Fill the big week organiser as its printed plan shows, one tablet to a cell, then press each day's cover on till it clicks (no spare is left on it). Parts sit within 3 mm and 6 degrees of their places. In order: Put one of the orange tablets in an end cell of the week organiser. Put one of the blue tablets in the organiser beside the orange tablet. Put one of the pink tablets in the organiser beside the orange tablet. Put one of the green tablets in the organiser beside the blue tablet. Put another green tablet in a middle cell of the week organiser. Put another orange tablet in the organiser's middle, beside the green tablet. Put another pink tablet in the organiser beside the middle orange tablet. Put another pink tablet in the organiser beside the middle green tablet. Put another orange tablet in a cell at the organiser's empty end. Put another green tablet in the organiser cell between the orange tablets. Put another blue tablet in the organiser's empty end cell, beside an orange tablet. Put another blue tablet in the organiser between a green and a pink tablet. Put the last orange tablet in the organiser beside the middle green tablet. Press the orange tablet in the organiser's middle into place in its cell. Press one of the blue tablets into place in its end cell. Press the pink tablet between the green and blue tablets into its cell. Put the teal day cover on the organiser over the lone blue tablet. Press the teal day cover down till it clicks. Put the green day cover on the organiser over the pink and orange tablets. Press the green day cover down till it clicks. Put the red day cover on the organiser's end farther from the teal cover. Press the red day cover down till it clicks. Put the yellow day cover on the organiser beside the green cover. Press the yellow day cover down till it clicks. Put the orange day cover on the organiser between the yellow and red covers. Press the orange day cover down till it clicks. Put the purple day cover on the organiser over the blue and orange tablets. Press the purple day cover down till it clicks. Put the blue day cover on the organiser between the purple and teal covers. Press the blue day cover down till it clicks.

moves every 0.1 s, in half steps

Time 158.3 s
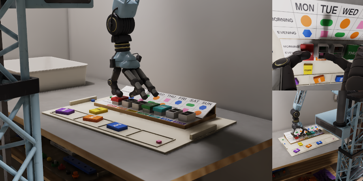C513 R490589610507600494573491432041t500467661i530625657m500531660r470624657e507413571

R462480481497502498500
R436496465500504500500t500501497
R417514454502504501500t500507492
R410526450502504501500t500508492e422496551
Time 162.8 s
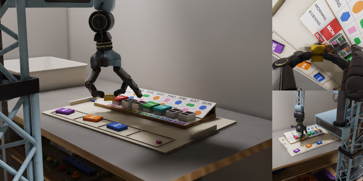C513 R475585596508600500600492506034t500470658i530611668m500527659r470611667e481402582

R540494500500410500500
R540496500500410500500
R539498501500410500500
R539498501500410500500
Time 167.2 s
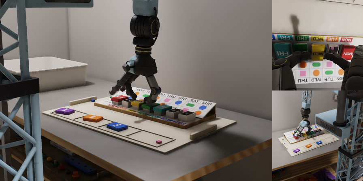C513 R503589596494600505427492568041t500467658i530621660m500531660r470623658e504406571

R500490500i500503497
R492488507i500504496
R481490518503500502500i500503497
R472496527504500505500
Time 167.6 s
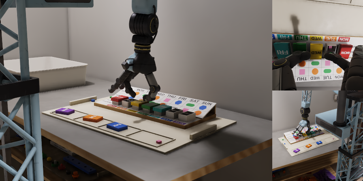C513 R502588597494600506427492568041t500467658i530621661m500531660r470624657e503405570

R473500527504500505500
R480506520i500503497
R486512512502500501500
R495518504502500501500i500503497
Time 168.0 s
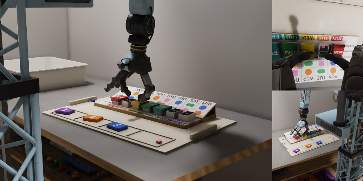C513 R497588602491599508427489568041t500467658i530619662m500531660r470624657e502406571

R500526500i500503497
R500532500i500503497
R497538500t500498503i500503497
R495538504t500497505
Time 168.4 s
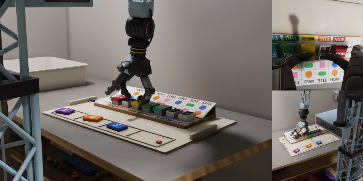C513 R498591602492599507427489568038t500469653i530617664m500531660r470624657e502409573

R495536504i500505496
Rt500495508
Rt500494509i500506495
Rt500494510i500505496
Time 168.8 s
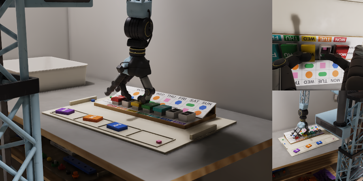C513 R498591602494600506427492568038t500470651i530620661m500531660r470624657e499409575

Rt500493511i500505496
Rt500492512
R495528504t500492513
R495506504t500491514
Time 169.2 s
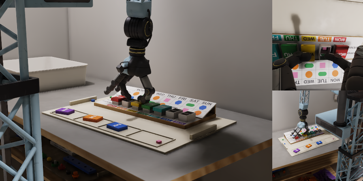C513 R498591602495600506427492568038t500470653i530623658m500531660r470624657e499408575

R493484502t500490514i500502498
R488480493505508506500t500490511
R481484478504522505500
R463490460502540504500
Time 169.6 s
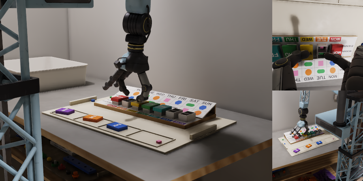C513 R495587601493599508432490572046t500461666i530623659m500531660r470624657e499404572

R444494448502558501500i500503497
R428500436500572500500t500505493e484492508
R420506430498582499500t500507491e494504508
R419512425497586500500e504520508
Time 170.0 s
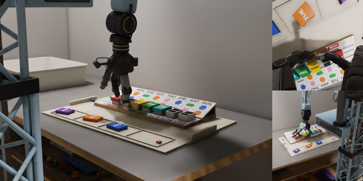C513 R482586589497599510472489595044t500464662i530622659m500531660r470624657e497403573

R418516426497586500500t500503496e518532506
R421518431497578500500
R431520439496568502500
R449522455499552502500
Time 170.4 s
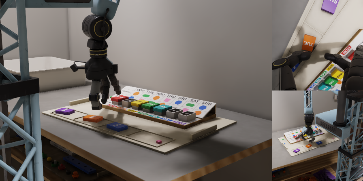C513 R467590575503600508526492596041t500466658i530622659m500531660r470624657e501410574

R464524468499538502500
R479522482499522502500
R492516491
R498508499
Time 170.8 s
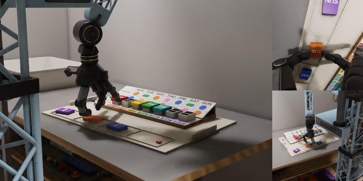C513 R462594571504600507544492589041t500466658i530622659m500531660r470624657e506419575

hold
R500500500500500500500
hold
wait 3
R498512499
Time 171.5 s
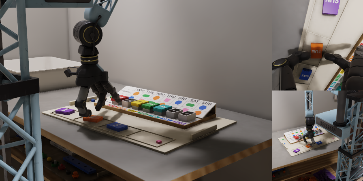C513 R462594571504600507544492589041t500466658i530622659m500531660r470624657e506419575

R498524496
R498526496500502500500
R500516500
R500508500
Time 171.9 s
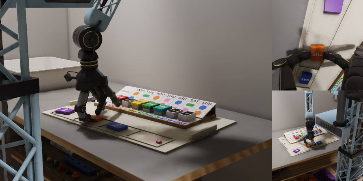C513 R462598570504600507545493589041t500466658i530622659m500531660r470624657e507424576

hold
hold
Rt500503500i500502498m500499500
Rt500506500m500495500
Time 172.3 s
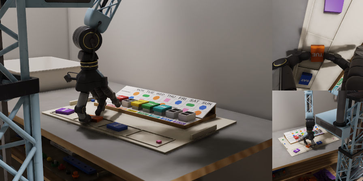C513 R462599570504600507545492589041t500467658i530622659m500531660r470624657e507424576

hold
Rt500504500i500503497m500495500
Rt500500499i500503497m500498499
Ri500500499m500497499r500495505
Rt500501499i500498501m500496499r500493506
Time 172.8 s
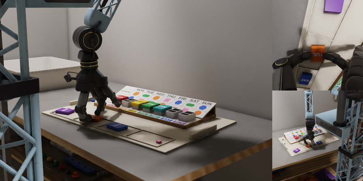C513 R462598571504600507545492589035t500470658i530620661m500528660r470623658e507424576

Ri500498501m500497499r500493506
Rr500495504
Ri500503498r500496503
Ri500504497r500497502
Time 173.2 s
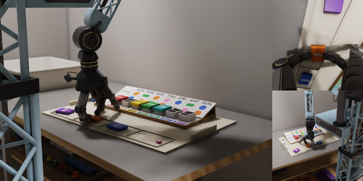C513 R462598571504600507545492589034t500470658i530613667m500527660r470616664e507424576

Rr500497502
R502490501500498500500r500497502
R505474504500494500500
R515458516500482500500t500502499r500497502
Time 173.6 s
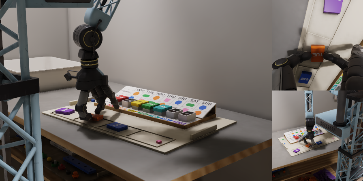C513 R462596571503600507543492590034t500470658i530615665m500527660r470612667e506421576

R531448535500462500500e460416493
R550450560500440500500e441406499
R565458576500422500500
R575472586500412500500
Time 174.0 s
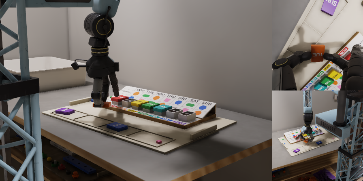C513 R471587581500600508508492599034t500470657i530615665m500527660r470611668e496405575

R580482590498408499500
R580490587498412499500
R572496581500418497500
R560504567501432498500
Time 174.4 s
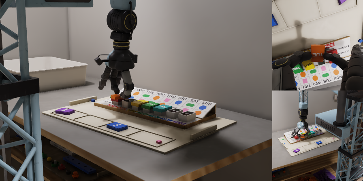C513 R486584598496600506449492585034t500470657i530615665m500527660r470611668e489401577

R545510551501448498500
R529514531500468500500
R514514518500484500500
R505510506
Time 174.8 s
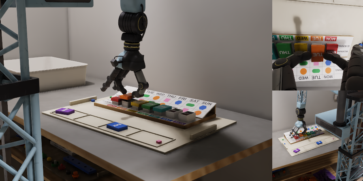C513 R493587606494600505428493569034t500470657i530615665m500527660r470611668e492405578

R500506503503500500500
R500500500503500500500
hold
hold
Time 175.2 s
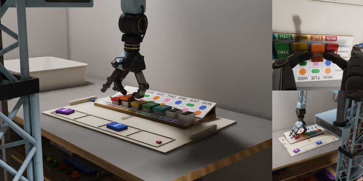C513 R493587606494600506427492568034t500470657i530615665m500527660r470611668e492405578

hold
hold
R500500500
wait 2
R501504498
R504506498
R504508498
